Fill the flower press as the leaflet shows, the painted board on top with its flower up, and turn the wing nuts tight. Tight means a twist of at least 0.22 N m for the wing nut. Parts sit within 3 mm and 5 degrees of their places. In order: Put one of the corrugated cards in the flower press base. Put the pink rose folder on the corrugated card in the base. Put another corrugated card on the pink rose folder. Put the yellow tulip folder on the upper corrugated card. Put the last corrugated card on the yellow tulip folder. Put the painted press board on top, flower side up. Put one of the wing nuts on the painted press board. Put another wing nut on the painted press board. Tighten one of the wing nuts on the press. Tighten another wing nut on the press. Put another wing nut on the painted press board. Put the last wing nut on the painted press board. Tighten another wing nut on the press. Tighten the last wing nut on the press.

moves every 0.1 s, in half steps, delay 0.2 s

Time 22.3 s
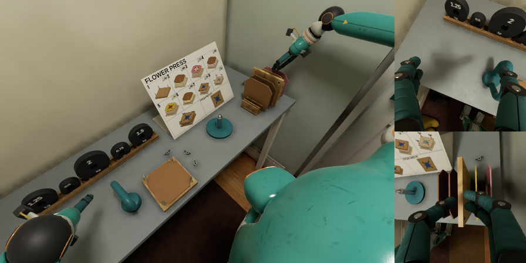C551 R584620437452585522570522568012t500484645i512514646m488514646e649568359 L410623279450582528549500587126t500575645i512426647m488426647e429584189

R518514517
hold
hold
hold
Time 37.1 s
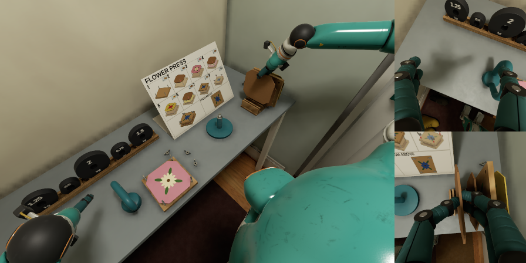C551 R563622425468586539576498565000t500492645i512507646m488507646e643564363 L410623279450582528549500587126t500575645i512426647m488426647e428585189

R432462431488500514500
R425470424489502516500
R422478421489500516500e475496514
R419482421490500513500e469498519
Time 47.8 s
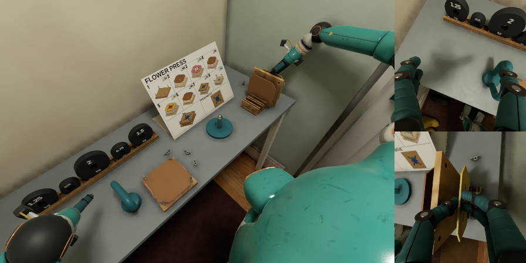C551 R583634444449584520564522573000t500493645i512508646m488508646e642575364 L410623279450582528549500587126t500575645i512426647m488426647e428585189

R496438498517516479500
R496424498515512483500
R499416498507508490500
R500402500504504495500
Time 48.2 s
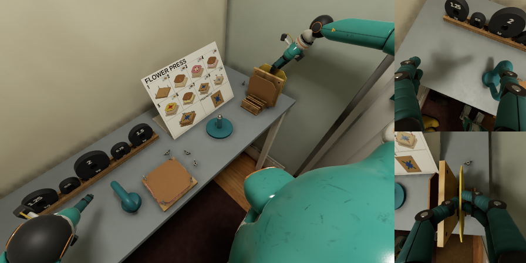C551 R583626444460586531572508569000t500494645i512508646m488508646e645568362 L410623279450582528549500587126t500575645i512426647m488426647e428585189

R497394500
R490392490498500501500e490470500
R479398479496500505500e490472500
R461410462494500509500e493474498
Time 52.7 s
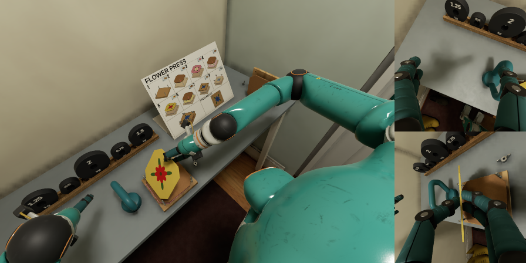C551 R467635330425566500557565550000t500494644i512508646m488508646e574597371 L410623279450582528549500587126t500575645i512426647m488426647e428585189

R510538510488512497500t500498500i500501500m500502500e513520498
R514542515484512495500t500497500i500503500m500503500e520524497
R515548519482512493500t500497500i500504500m500504500e520528497
R513546518482512493500t500495500i500505500m500505500
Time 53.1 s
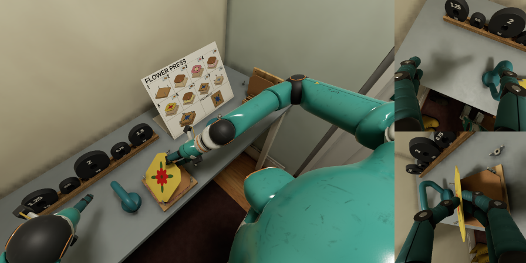C551 R469643332426568500562567542001t500491645i512510646m488509646e575601370 L410623279450582528549500587126t500575645i512426647m488426647e428585189

R511550514481510492500t500495500i500504500m500503500
R507546512481506492500t500496500m500502500
R508542511484506492500
R511534512488504494500
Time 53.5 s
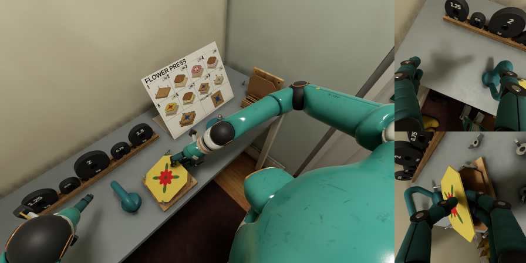C551 R471653335430572496568568528010t500486645i512514646m488514646e579607369 L410623279450582528549500587126t500575645i512426647m488426647e428585189

R515520513493502498500
R520504520i500499500
R522486519499500498500
R520472520
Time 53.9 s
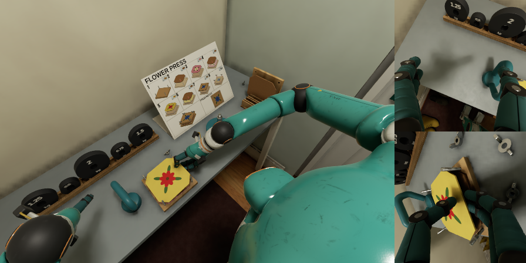C551 R474659338432573492571568521012t500485645i512515646m488514646e582609369 L410623279450582528549500587126t500575645i512426647m488426647e428585189

R515466513e515468513
R510472510
R506482505
R502492503
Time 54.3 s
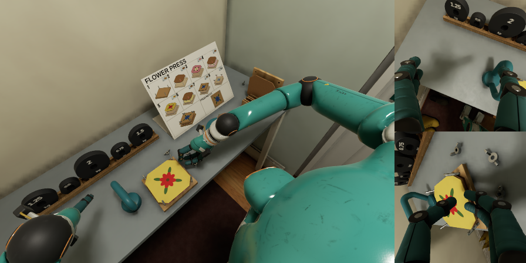C551 R478654341433574492571567520012t500485645i512514646m488514646e587605372 L410623279450582528549500587126t500575645i512426647m488426647e428585189

hold
hold
hold
R510494510505500496500
R524484522510500493500
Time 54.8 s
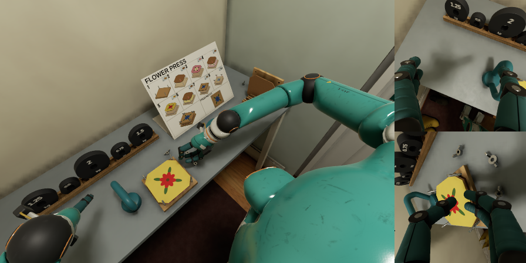C551 R479652342433574492571567520012t500485645i512514646m488514646e588603373 L410623279450582528549500587126t500575645i512426647m488426647e428585189

R542472539516498488500
R556464553521498481500
R568460566524498479500e539426518
R575462571524498479500e547426515
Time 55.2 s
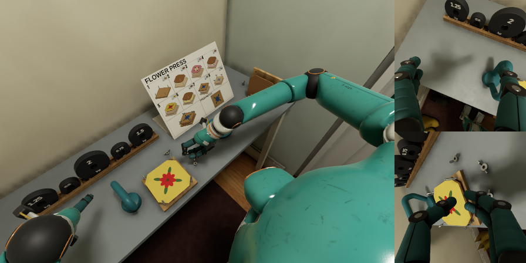C551 R484649347437577497574562525012t500485645i512514646m488514646e591597374 L410623279450582528549500587126t500575645i512426647m488426647e428585189

R579466573523496477500
R580468575522496476500
R578470576520498477500
R579472578519498478500
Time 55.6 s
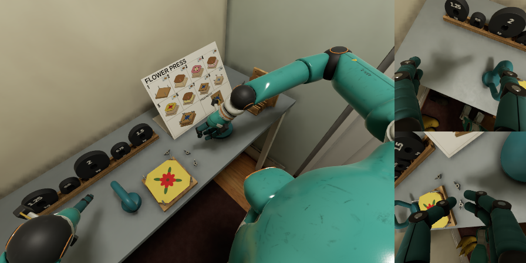C551 R500641362450586510582544536012t500485645i512514646m488514646e601582377 L410623279450582528549500587126t500575645i512426647m488426647e428585189

R581476577519496478500
R579478573517496479500e547458489
R578478576516498478500
R581478579517498477500
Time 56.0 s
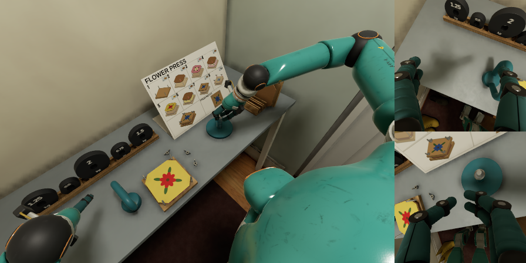C551 R518635379463590522587525543012t500485645i512514646m488514646e612573376 L410623279450582528549500587126t500575645i512426647m488426647e428585189

R582480578517496477500
R582484578516496475500
R581484577516498475500
R578486576518498474500
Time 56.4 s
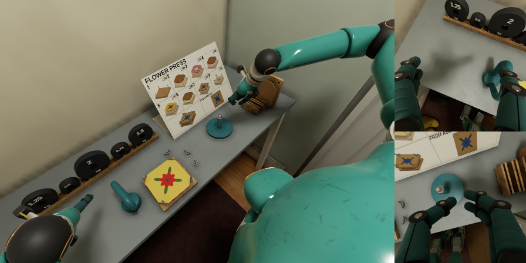C551 R535630396478592533588505547012t500485645i512514646m488514646e622566373 L410623279450582528549500587126t500575645i512426647m488426647e428585189

R579486578517496472500e519484488
R578488576515496471500e516486491
R577490575517498469500e506492495
R572496568514498469500
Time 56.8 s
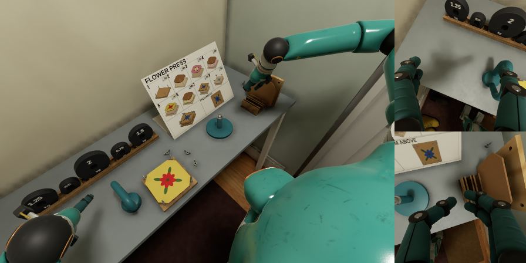C551 R554627413495590543585482549012t500485645i512514646m488514646e628563370 L410623279450582528549500587126t500575645i512426647m488426647e428585189

R552490551512498476500
R534498532508498484500
R515500516506500491500
hold
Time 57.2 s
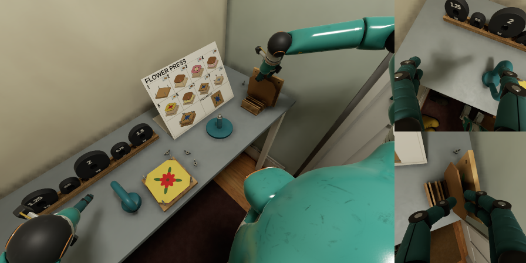C551 R569625427512585552578460547012t500485645i512514646m488514646e630561369 L410623279450582528549500587126t500575645i512426647m488426647e428585189

hold
hold
hold
R500510500
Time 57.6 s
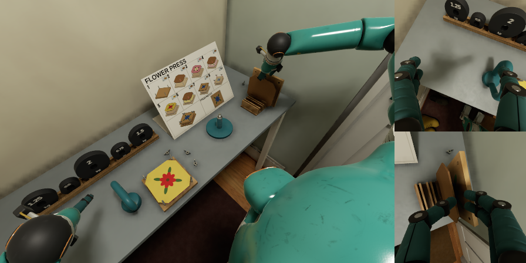C551 R571625429515583554577455546012t500485645i512514646m488514646e630562370 L410623279450582528549500587126t500575645i512426647m488426647e428585189

R500520503498498501500
R498532507
R496536508
R495534506
R492528506
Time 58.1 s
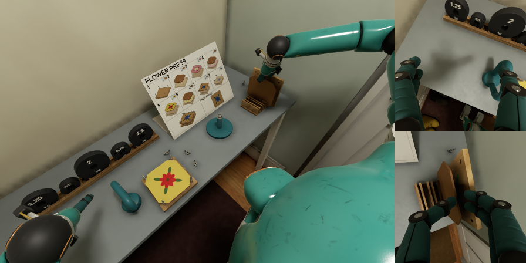C551 R571629430514583554576456547012t500485645i512514646m488514646e629563370 L410623279450582528549500587126t500575645i512426647m488426647e428585189

R494520505
R498514504t500503500i500497500m500496500
Rt500504500i500496500
R498502501i500496500m500495500
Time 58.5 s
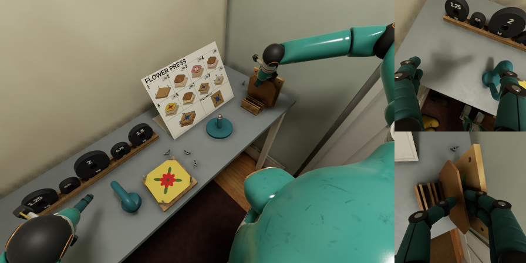C551 R569635431515583553576456547012t500485645i512514646m488514646e627566372 L410623279450582528549500587126t500575645i512426647m488426647e428585189

Rt500504500i500496500m500495500
Rt500504500i500496500m500495500
R500500500t500499500i500496500m500498500
Rt500503499i500497499m500497499
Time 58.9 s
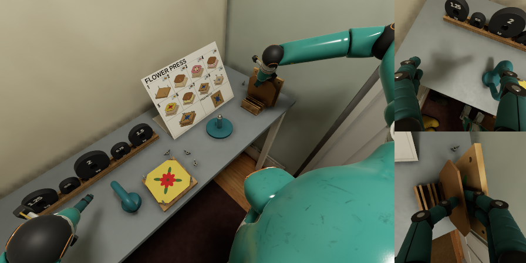C551 R569636432515583554576456547004t500489645i512510646m488510647e627567372 L410623279450582528549500587126t500575645i512426647m488426647e428585189

Rt500511495i500492496m500491496
Rt500519490i500487493m500486492
Rt500520489i500486493m500484492
Ri500485493
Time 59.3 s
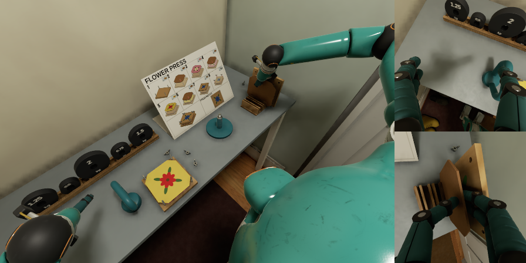C551 R569636431514583554576456547001t500490645i512508646m488508647e627567372 L410623279450582528549500587126t500575645i512426647m488426647e428585189

hold
hold
R503490500492496509500t500518491
R504478502480490520500
R508458504468484534500
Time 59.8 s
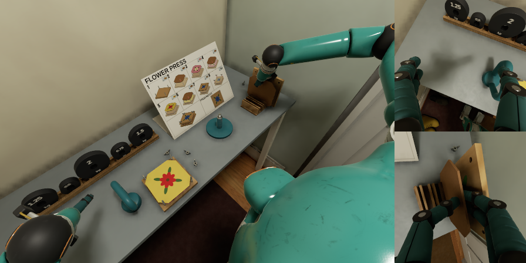C551 R569636431514584553576457548000t500491644i512508646m488508646e627567372 L410623279450582528549500587126t500575645i512426647m488426647e428585189

R508444504460480543500
R499430498467482540500
R485428487477488530500
R461436462485496519500
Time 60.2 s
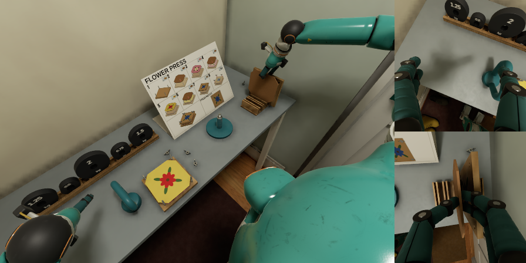C551 R570626432485594532577491563000t500491645i512506645m488506646e635563367 L410623279450582528549500587126t500575645i512426647m488426647e428585189

R440446440487500515500
R425458424488500514500t500520489i500488494e493484500
R419468421488500514500e490486503
R417476417488500514500e485492507
